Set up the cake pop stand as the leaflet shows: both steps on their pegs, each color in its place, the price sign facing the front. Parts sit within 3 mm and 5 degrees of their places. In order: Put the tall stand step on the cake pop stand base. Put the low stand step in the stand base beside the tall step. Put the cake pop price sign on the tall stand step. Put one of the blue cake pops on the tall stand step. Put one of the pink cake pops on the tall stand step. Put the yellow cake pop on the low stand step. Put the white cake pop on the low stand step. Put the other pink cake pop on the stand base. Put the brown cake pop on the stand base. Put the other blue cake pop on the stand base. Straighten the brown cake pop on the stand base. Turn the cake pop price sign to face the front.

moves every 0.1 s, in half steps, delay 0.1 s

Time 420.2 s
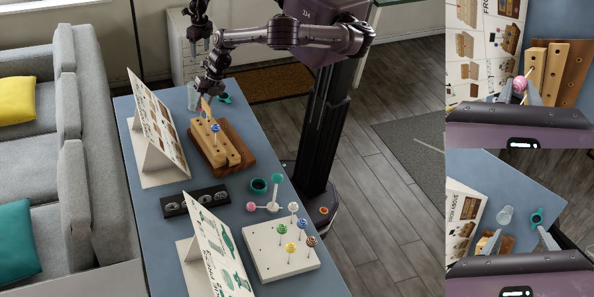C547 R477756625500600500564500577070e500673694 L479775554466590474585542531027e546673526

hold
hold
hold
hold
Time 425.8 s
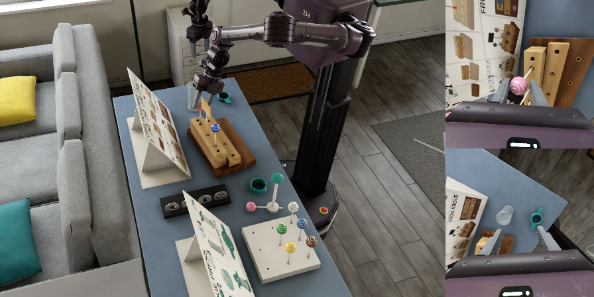C547 R477756625500600500564500577070e500673694 L479775556468590469586541530046e544674531

hold
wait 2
L507486502e501490507
L512472508
L526456517
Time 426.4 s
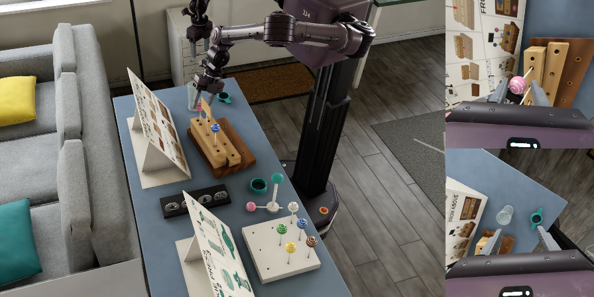C547 R477756625500600500564500577070e500673694 L479774556468590469586541530046e544673532

L544448523503496503500
L569462527505490506500
L592484526508484506500e516472488
L603496514512480508500e519468489
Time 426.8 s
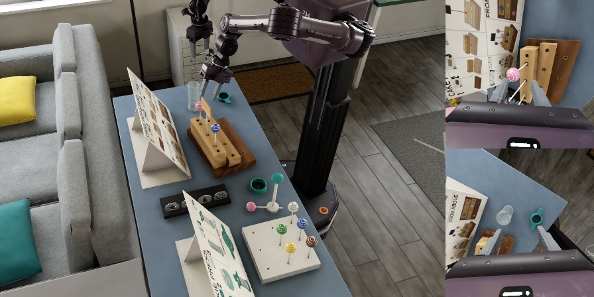C547 R477756625500600500564500577070e500673694 L488765561467589470584543533046e547666529

L604500497514478509500e523476472
L596502470514476509500e530488447
L583502443514476509500e543496428
L563500421514478509500e558500412
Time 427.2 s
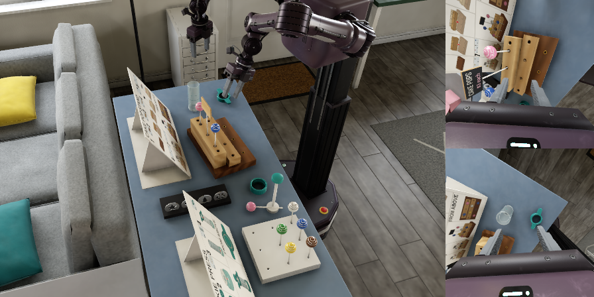C547 R477756626500600500564500577070e500673693 L509764561465590473574544550046e553661522

L547498405512478508500e573502404
L536500399511480506500e586512404
L532500400511482506500e600526405
L529500400511482506500
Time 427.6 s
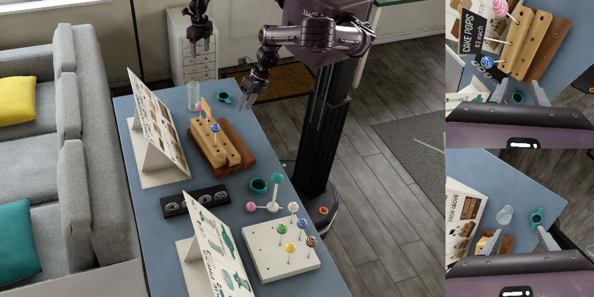C547 R477756625500600500564500577070e500673694 L520764541463590476562543566046e569661501

L528498398509482508500
L525498398509482508500e629550435
L522498398511482506500e634568447
L523500395511482506500e625566467
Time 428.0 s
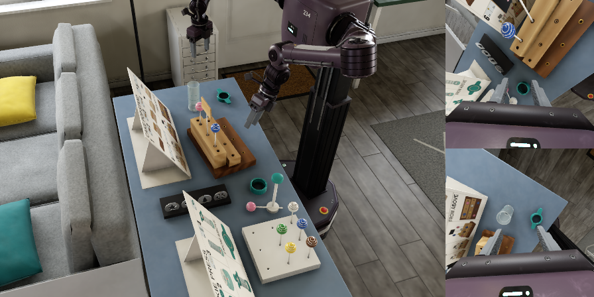C547 R477756625500600500564500577070e500673694 L526764519462590478550540577046e596670484

L521500397511482506500e612560485
L520498398511482506500e595556496
L517498398511482506500
L515498399511482506500
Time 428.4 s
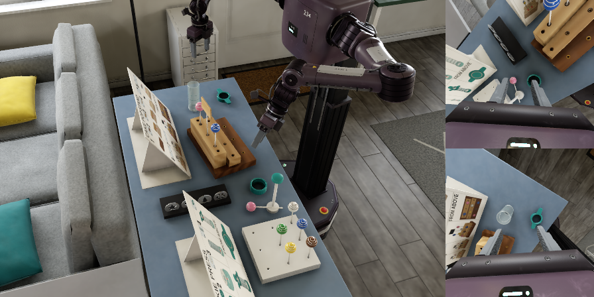C547 R477755625500600500564500577070e500673694 L530764496460590481537535586046e623684479

L515498399511480506500
L518502399511480506500
L521506399511482506500
L525508401511482506500
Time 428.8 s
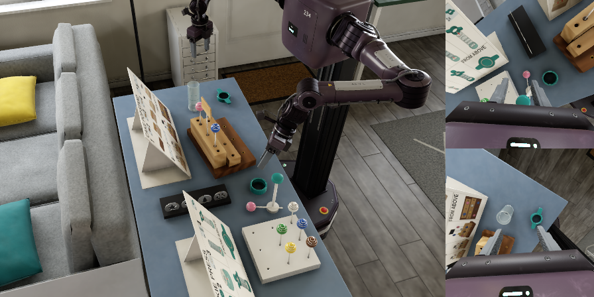C547 R477756625500600500564500577070e500673694 L533765473459590483522528593046e635690481

L529512403511482506500
L535518406511482506500
L537520409511482506500
L541524411511482504500
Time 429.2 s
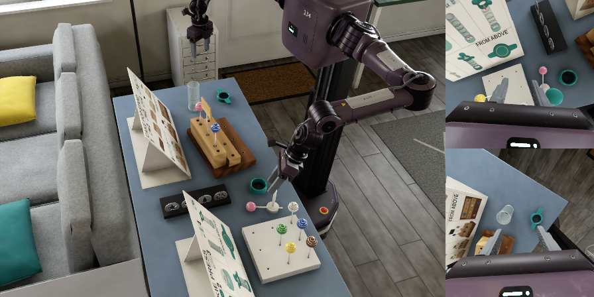C547 R477755625500600500564500577070e500673694 L539768451457589486508520598046e639693483

L546528412511482504500
L545530415511482506500
L545530418511482506500
L543528422511482504500
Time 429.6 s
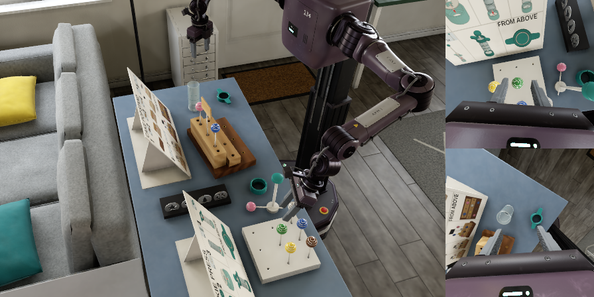C547 R477755625500600500564500577070e500673694 L548775431455589488494510599046e638693482

L537524430510484502500
L526516451505490503500
L517510471503494503500
hold
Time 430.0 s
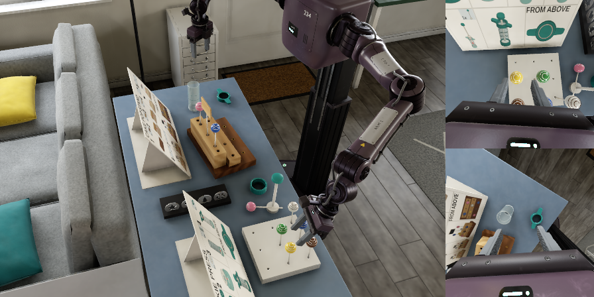C547 R477755625500600500564500577070e500673694 L556780415454588490483503599046e632694480

L504498502
L503496503
hold
L500498503
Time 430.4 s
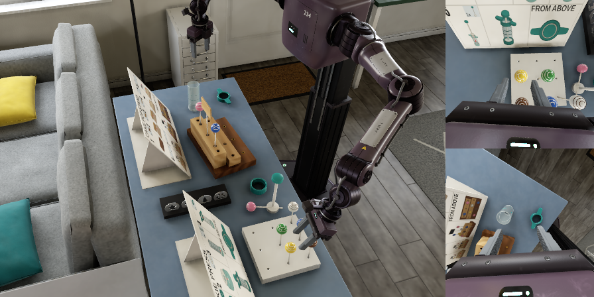C547 R477755625500600500564500577070e500673694 L557781413454588490482502598046e631694480

L497506503
L494514505500498500500
L488526505e476498494
L481536503
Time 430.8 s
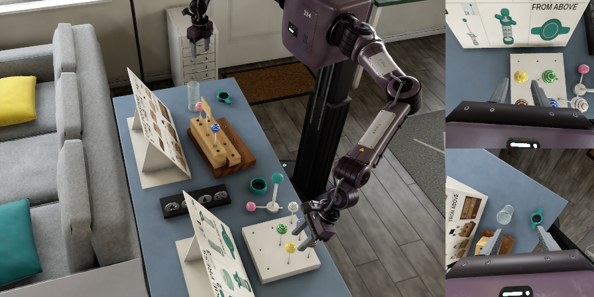C547 R477755625500600500564500577070e500673694 L556784413454588490481502598046e630694480

L479538500
L482540500
L486528499
L490516501
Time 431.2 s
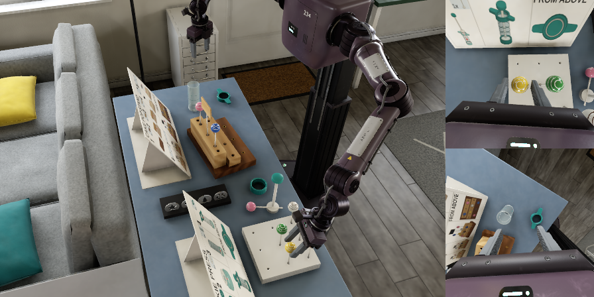C547 R477756625500600500564500577070e500673694 L552793413454588490481502598046e623696479

L496506501
L500498503
L501496504
L501496504499500498497
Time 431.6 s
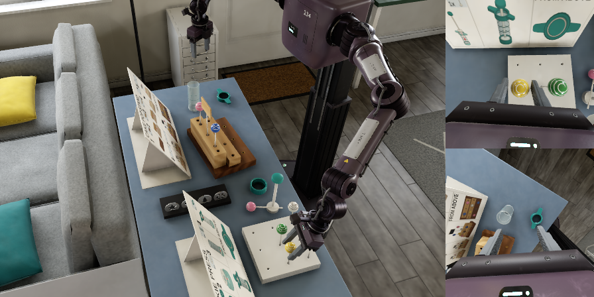C547 R477755625500600500564500577070e500673694 L551795413454588489481502598046e621697478

L501498504500500497496
L500498503
hold
L503496503498500501497
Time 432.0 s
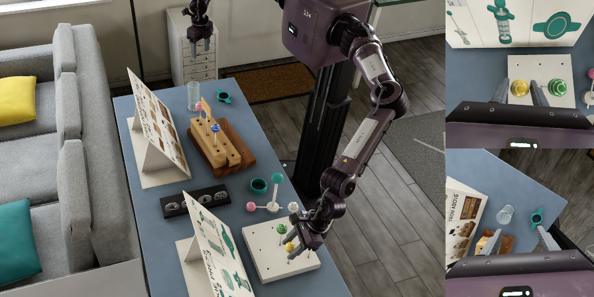C547 R477755625500600500564500577070e500673694 L551795413455589490481502598042e620697478

hold
L503496503500500500497
hold
L500498503500500500497
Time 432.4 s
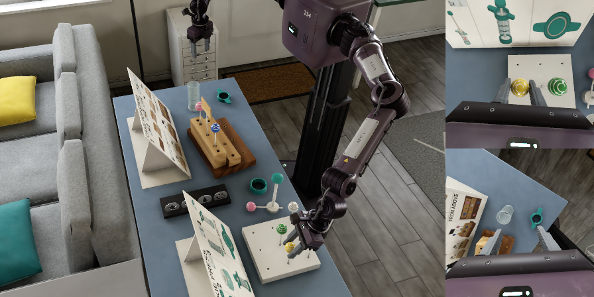C547 R477755625500600500564500577070e500673694 L551794413455589489481502598036e620697478

hold
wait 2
L500498503500500500497
L501496504501500502496
L504490502501500504500
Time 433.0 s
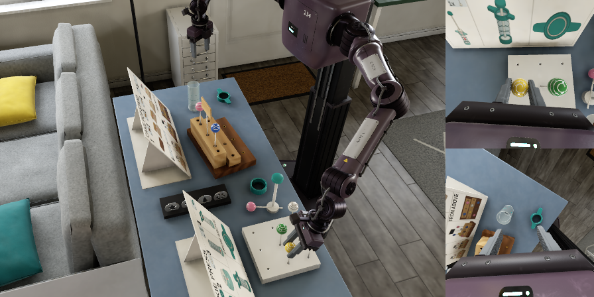C547 R477755625500600500564500577070e500673694 L551794413455589490481502598032e620697478

L507480502501500507500
L507460502
L504440502
L501424504500502500500
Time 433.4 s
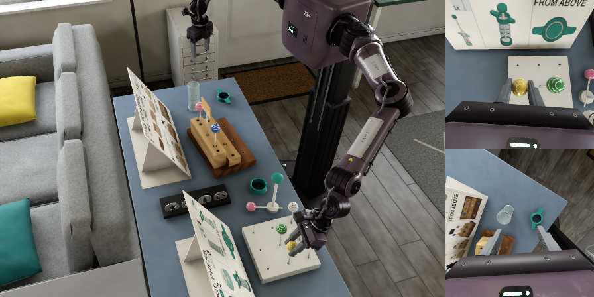C547 R477755625500600500564500577070e500673694 L552790412452587490481500598030e624696479

L500414506500504500500
L498404510500508500500
L498400515502510499500
L489404533502510499500
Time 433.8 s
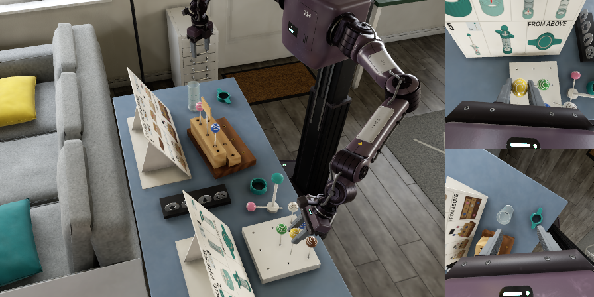C547 R477755625500600500564500577070e500673694 L551772413451587492484501599030e628692480

L479414552500510500500
L472436575500510500500e518486508
L467458590502510499500
L462478600500510497500
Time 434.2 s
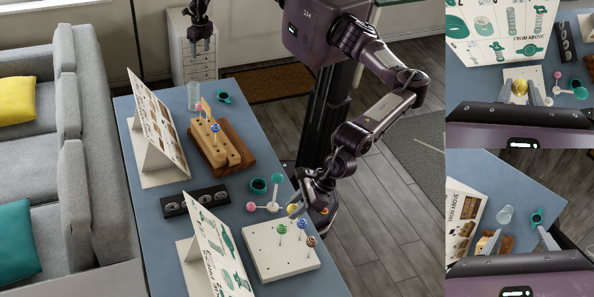C547 R477755625500600500564500577070e500673694 L547754423451587496492500600030e634688481

L461492601500510497500
L461496601500510500500
L462498600501508502500
L462498600501508502500
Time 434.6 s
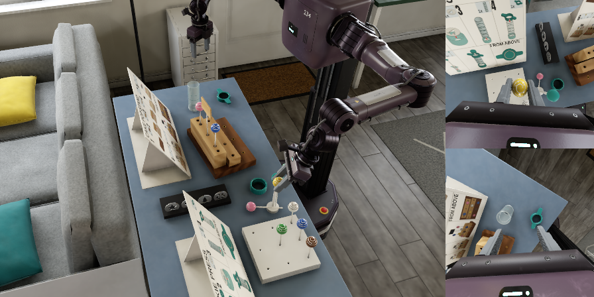C547 R477755625500600500564500577070e500673694 L539752445452588499499501600030e637690482

L462498600500510500500
L462498600500510500500
L462498600500508500500e476484494
L462498600501508502500e468480494
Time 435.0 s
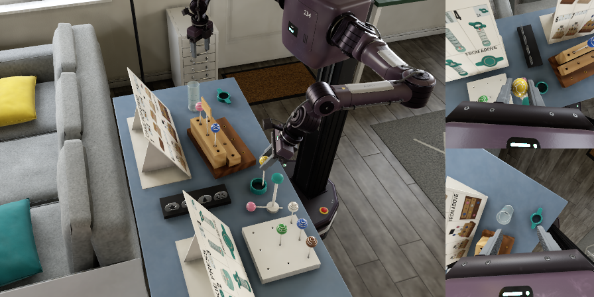C547 R477755625500600500564500577070e500673694 L530752466452588502505501600030e636689482

L462496600501508502500
L464498598500510500500
L464498598500510500500
L462498600501508502500
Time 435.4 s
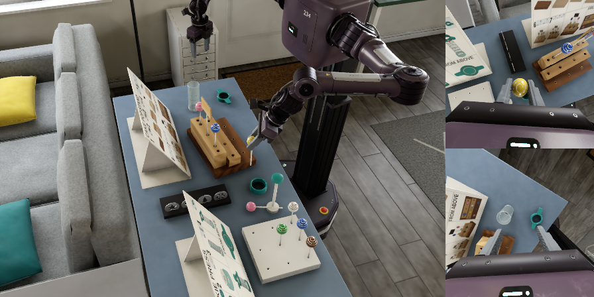C547 R477755625500600500564500577070e500673694 L521752488452588505512501599030e629685480

L462498600501508502500e435472496
L462498597500508500500e429468498
L464498598500508500500e425470502
L464504598501510502500
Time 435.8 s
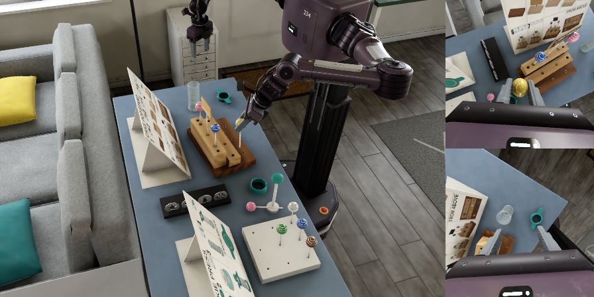C547 R477755625500600500564500577070e500673694 L512752510452587508518500598030e615680479

L464514595501510502500
L467536587501510502500
L472554575501512502500e421510516
L482568553501510502500e437522513
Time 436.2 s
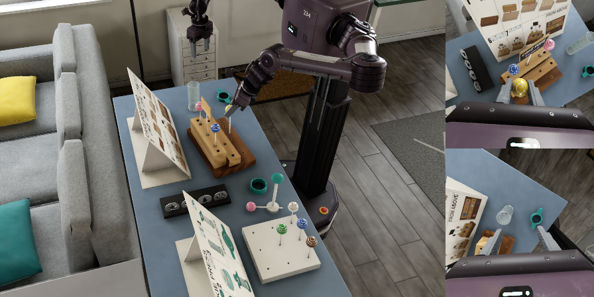C547 R477756625500600500564500577070e500673694 L504756531453587512525500597030e597677481

L491574529500508503500e460530506
L499558511500506503500
L504536502500504500500
L503516497500502500500
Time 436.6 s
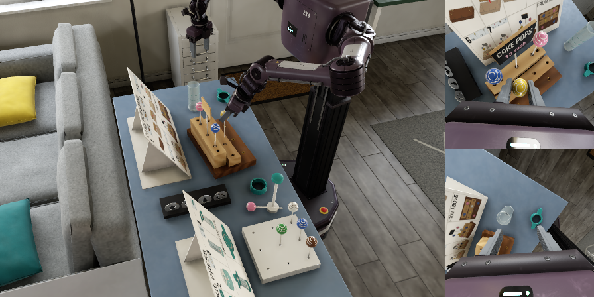C547 R477756625500600500564500577070e500673694 L501771539453587515531500595030e587682483

L503504497
hold
hold
L504508499
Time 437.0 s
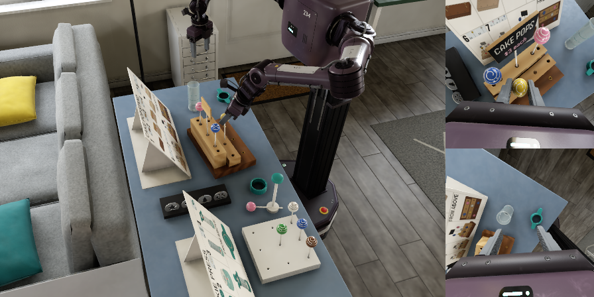C547 R477756625500600500564500577070e500673694 L501773539453587516532500595030e587684483

L506520498501500502500
L507526496
L506528498
L503530500
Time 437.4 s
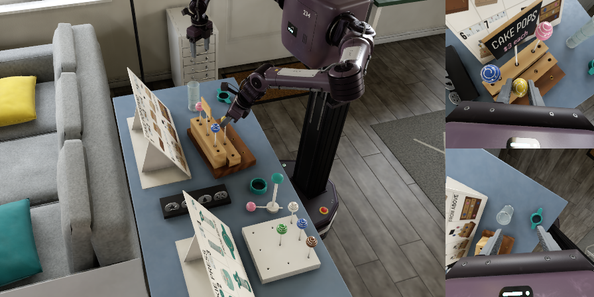C547 R477756625500600500564500577070e500673694 L501777538453587516532500595030e588686483

L497528503
L498524501
L500518500
L503510500
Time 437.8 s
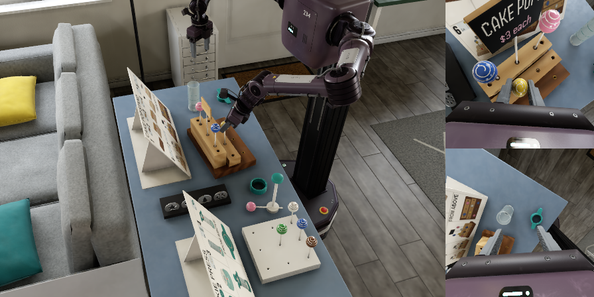C547 R477756625500600500564500577070e500673694 L501783538453587516532500595030e586689483

hold
hold
L503500500502500499516
hold
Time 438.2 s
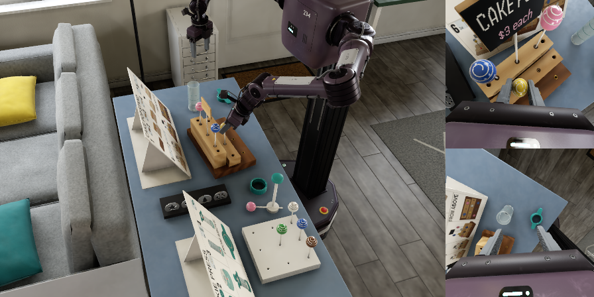C547 R477756625500600500564500577070e500673694 L501784538452586516532500595030e585690483

L503500500500500500500
hold
hold
hold
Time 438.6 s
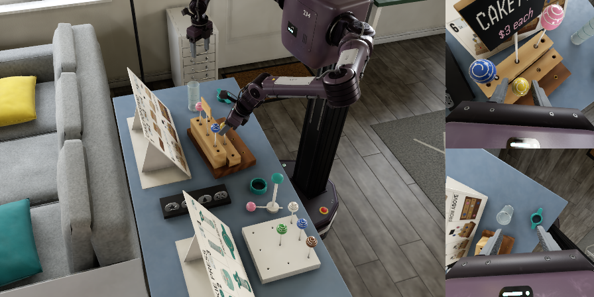C547 R477756625500600500564500577070e500673694 L501785538453587516532499595046e585690483

hold
hold
L507488499e503486500
L516474494
L532458488500498500500
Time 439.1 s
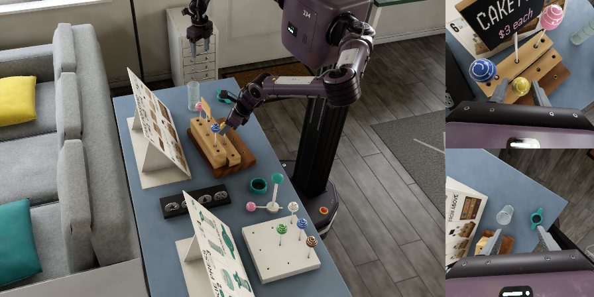C547 R477756625500600500564500577070e500674694 L501784538453587517532499595046e586689483

L551450479500496500500
L570464465500492500500
L585486452499490498500
L593498445499488498500e613508489
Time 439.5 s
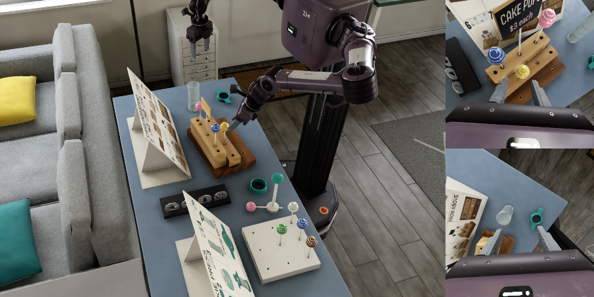C547 R477756625500600500564500577070e500674694 L512775534452587515529499596046e599686480

L593500442500486497500e616514499
L590500442500484497500e625534510
L590502442497486497500
L588500436497486497500
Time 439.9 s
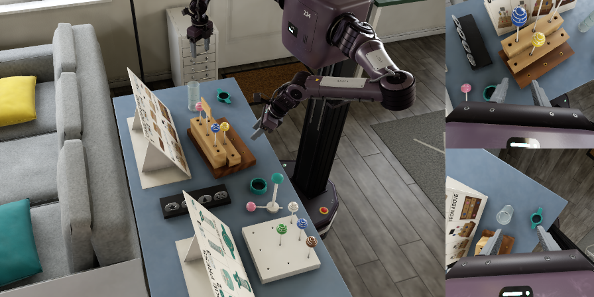C547 R477756625500600500564500577070e500673694 L532775521452587510518499598046e627691479

L581500432499486498500
L575500424499486498500
L569500418499486498500
L561500412499484498500
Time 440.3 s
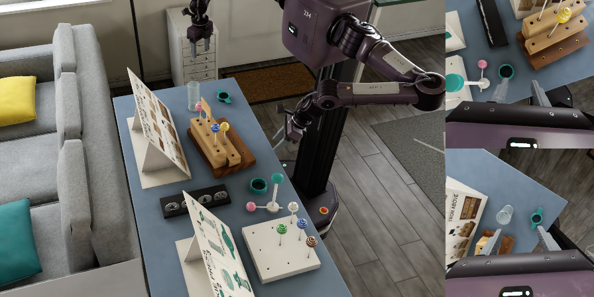C547 R477755625500600500564500577070e500673694 L550775506453588504508500600046e655699491

L553502409499484498500e543514540
L540506403499486498500e523514523
L529510400499486498500
L520514398499484498500
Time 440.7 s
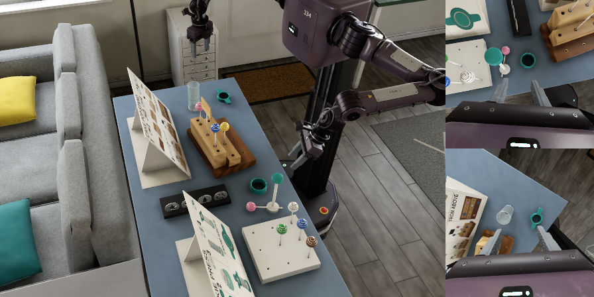C547 R477755625500600500564500577070e500673693 L561776485453588498497501600046e666703501

L514516397497484500500
L506516404498486501500
L506514415498488501500
L504510441497492500500
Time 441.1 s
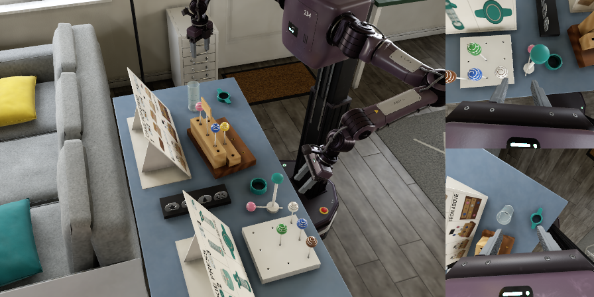C547 R477756625500600500564500577070e500673693 L564779462454588492486501599046e663701497

L504506465499494498500e483502486
L501500486
L500496497
hold
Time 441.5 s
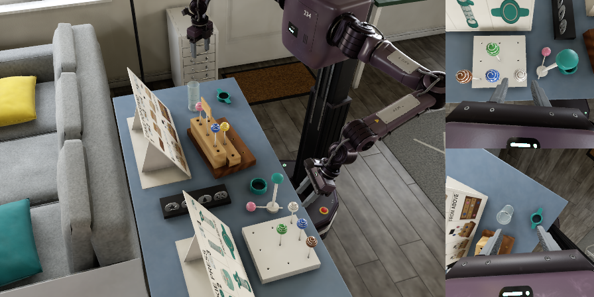C547 R477755625500600500564500577070e500673694 L564781452455589490481502598046e659701495

hold
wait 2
L500500506
hold
L500498506
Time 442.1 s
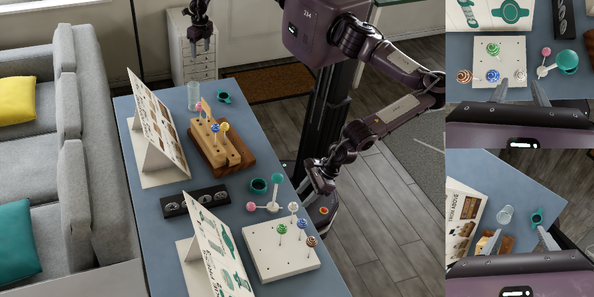C547 R477755625500600500564500577070e500673693 L564781453455589490481502598046e659700495

hold
hold
hold
L498506501498500501500
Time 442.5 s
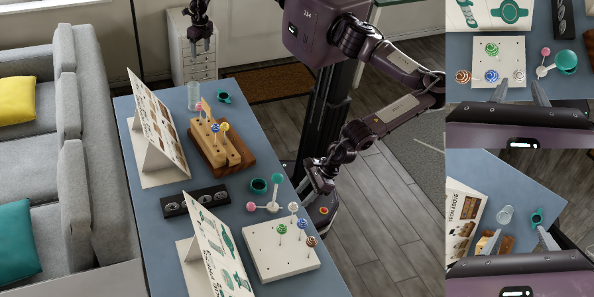C547 R477755625500600500564500577070e500673693 L564781453455589490481502598046e659700494

L494514500
L489526496
L483536496
L480540496
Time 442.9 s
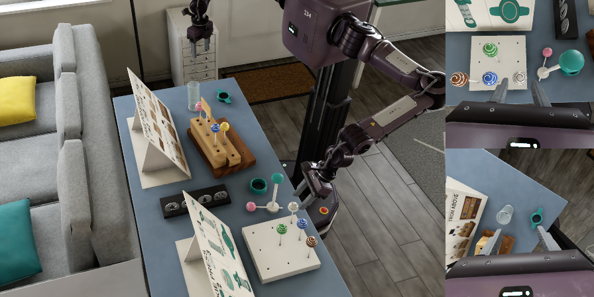C547 R477755625500600500564500577070e500673693 L562786452454588489481502598046e657700493

L479538497498500501500
L484528500
L493516501
L497506503
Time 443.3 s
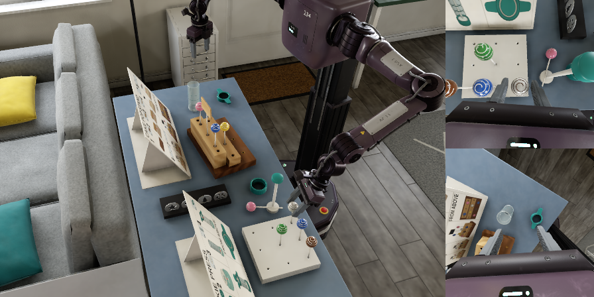C547 R477756625500600500564500577070e500673693 L558794451454588489481503598046e651698488

hold
hold
L501498502500500500497
L501498502500500500496
hold
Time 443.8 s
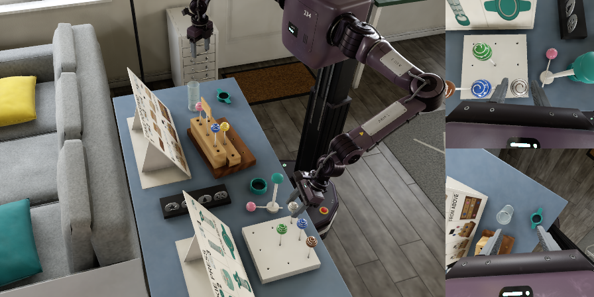C547 R477755625500600500564500577070e500673694 L558795451454588489481503598046e650698488

hold
L503496503500500500497
hold
L500498503500500500497
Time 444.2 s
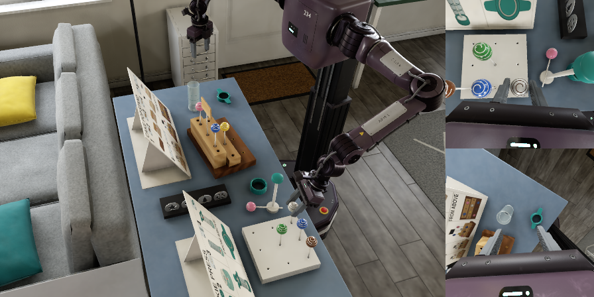C547 R477755625500600500564500577070e500673694 L558794451454588489481502598039e650698488

hold
L501498502500500500497
hold
hold
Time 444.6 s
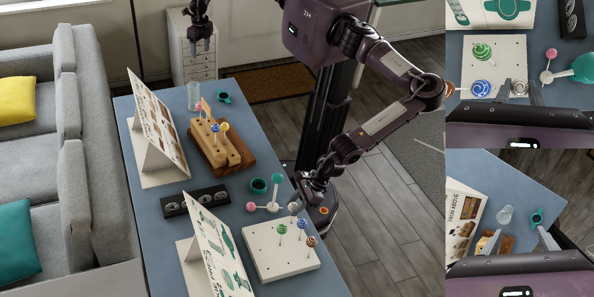C547 R477756625500600500564500577070e500673694 L558794451454588489481502598034e650698488

hold
L504492502501500504497
L507482499502500509496
L506462500
L507444505
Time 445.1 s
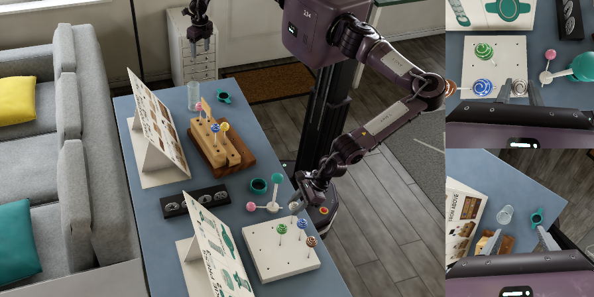C547 R477756625500600500564500577070e500673694 L558793451451587490481501598031e652698489

L523434511500504500500
L541432523500508500500e545502533
L548434543500510500500e548504540
L541438562500512497500e545508543
